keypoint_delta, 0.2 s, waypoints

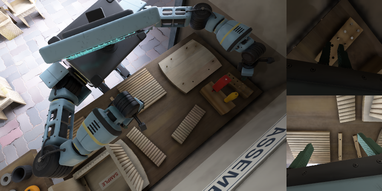R -86 680 136, 0 100 0, -64 0 -77, 110. L 540 787 384, 32 94 -13, -34 -1 -94, 18. Base. Camera 880, -6 94 33, 100 6 0

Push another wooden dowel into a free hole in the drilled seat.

R500500500 L515515484497501499500500497 B500500500
